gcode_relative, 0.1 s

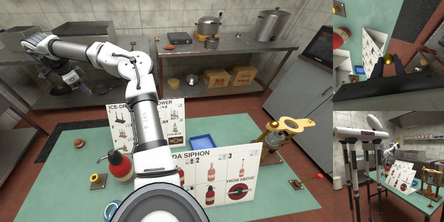R 770 300 1114, 14 -22 -96, 86 51 1, 28. Base. Head -7 46. Camera 250 -10 1475, 69 -8 -72, -12 -99 0

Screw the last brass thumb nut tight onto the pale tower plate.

G91 G1 X-0.2 Y0.2 Z6.1 A0.0 B0.0 C0.0 S0.0
